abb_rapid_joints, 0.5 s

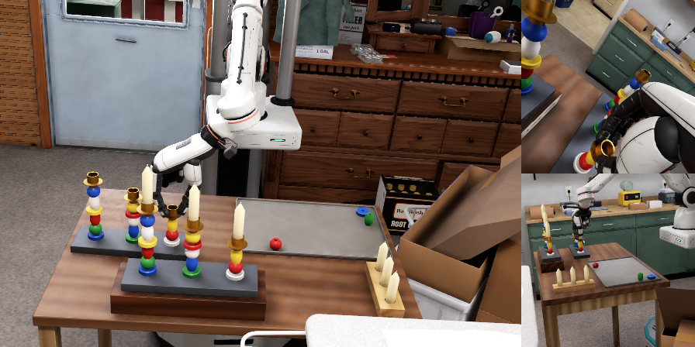R joints 7 35 92 -66 71 94, 657 -220 125, 0 -4 -100, -7 -100 4, 19, tips 18 47 176, 34 84 178, 9 90 179, -15 61 79, -31 59 72. Torso joints 536. Camera 1935 -219 874, -88 14 -45, 12 99 8
MoveAbsJ [7.4,34.8,91.8,-66.4,70.8,93.8], vmax, fine, tool0;
g_MoveTo 19.1;
Set_thumb [18.1,46.7,176.0];
Set_index [34.0,84.1,178.2];
Set_middle [8.8,90.2,179.0];
Set_ring [-14.7,61.1,79.3];
Set_little [-31.1,59.0,71.9];
Set_torso [535.7];

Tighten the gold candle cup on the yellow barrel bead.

MoveAbsJ [7.2,36.7,89.2,-65.7,74.7,94.7], vmax, fine, tool0;
g_MoveTo 4.1;
Set_thumb [29.0,72.5,168.0];
Set_index [31.2,70.5,173.3];
Set_middle [8.0,72.8,172.1];
Set_ring [-14.6,60.7,79.4];
Set_little [-30.3,58.6,72.4];
